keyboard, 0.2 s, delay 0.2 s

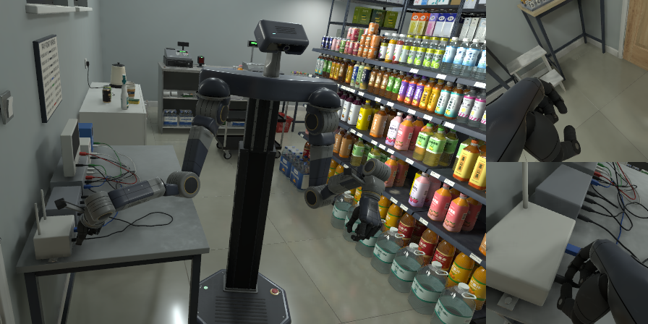R -469 721 966, -32 94 -11, -27 2 96, 0, tips 17 37 106, 19 57 108, 6 45 63, -10 43 56, -22 42 50. L 405 597 945, -35 94 -2, -3 1 100, 10, tips 18 -29 106, 18 -65 108, 6 -44 74, -10 -40 66, -21 -39 60. Base. Camera 752, 4 37 93, 99 -10 0

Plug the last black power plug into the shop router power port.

R> a1 z6 thumb 0 -3 0 index -1 4 -1 L> a1
